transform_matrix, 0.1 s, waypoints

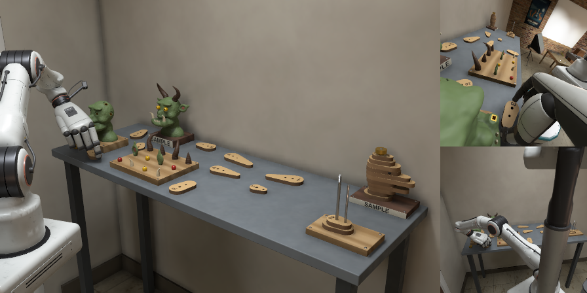R 668 163 890, 19 -16 -97, -59 -80 2, 49, tips 21 16 176, 21 111 178, 9 62 98, -14 57 88, -30 57 79. Base. Camera -757 -810 1513, 89 30 -35, 32 -95 -1
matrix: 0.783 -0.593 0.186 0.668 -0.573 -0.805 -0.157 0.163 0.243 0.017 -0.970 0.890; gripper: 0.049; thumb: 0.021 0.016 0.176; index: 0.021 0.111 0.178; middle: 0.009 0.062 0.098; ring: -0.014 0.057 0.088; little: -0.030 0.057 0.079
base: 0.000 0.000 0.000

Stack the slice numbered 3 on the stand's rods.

matrix: 0.781 -0.592 0.197 0.667 -0.573 -0.806 -0.150 0.162 0.248 0.004 -0.969 0.903; gripper: 0.035; thumb: 0.022 0.023 0.176; index: 0.021 0.105 0.178; middle: 0.009 0.062 0.096; ring: -0.014 0.058 0.085; little: -0.029 0.057 0.078
